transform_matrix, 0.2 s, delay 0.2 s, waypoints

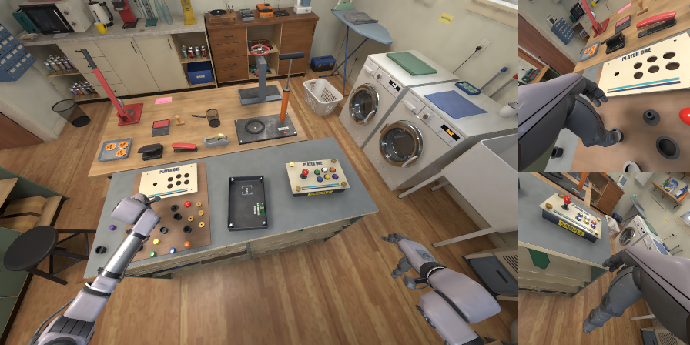R 399 -420 194, 0 0 -100, 100 0 0, 96, tips 15 -12 123, 26 105 124, 5 106 125, -16 106 122, -40 102 103. L 411 548 117, 0 0 -100, -56 -83 0, 59, tips 15 -10 124, 24 -84 126, 5 -84 125, -11 -40 66, -27 -38 60. Base. Head 11 57. Camera 228 14 855, 53 11 -84, 20 -98 0
right matrix: 0.000 1.000 -0.001 0.399 1.000 0.000 0.002 -0.420 0.002 -0.001 -1.000 0.194; gripper: 0.096; thumb: 0.015 -0.012 0.123; index: 0.026 0.105 0.124; middle: 0.005 0.106 0.125; ring: -0.016 0.106 0.122; little: -0.040 0.102 0.103
left matrix: 0.830 -0.557 0.002 0.411 -0.557 -0.830 -0.003 0.548 0.003 0.001 -1.000 0.117; gripper: 0.059; thumb: 0.015 -0.010 0.124; index: 0.024 -0.084 0.126; middle: 0.005 -0.084 0.125; ring: -0.011 -0.040 0.066; little: -0.027 -0.038 0.060
base: 0.000 0.000 0.000
head: 0.200 0.999

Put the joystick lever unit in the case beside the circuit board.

right matrix: 0.000 1.000 0.000 0.398 1.000 0.000 0.001 -0.421 0.001 0.000 -1.000 0.193
left matrix: 0.892 -0.452 0.002 0.377 -0.452 -0.892 -0.004 0.630 0.004 0.002 -1.000 0.120; thumb: 0.015 -0.009 0.124; middle: 0.005 -0.085 0.125; ring: -0.011 -0.040 0.067
head: 0.197 1.000
